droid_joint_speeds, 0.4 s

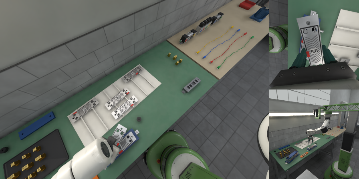R joints -119 76 114 114 -67 -74 63, 501 290 965, 0 0 -100, 91 42 0, 53. Torso joints 593. Base. Head -37 66. Camera 490 159 1491, 33 -25 -91, -60 -80 0

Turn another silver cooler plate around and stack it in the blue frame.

[-0.11, 0.17, 0.18, 0.15, 0.00, 0.19, 0.83, 0.53, 0.000, 0.000, 0.000, 0.000, 0.00, 0.00]
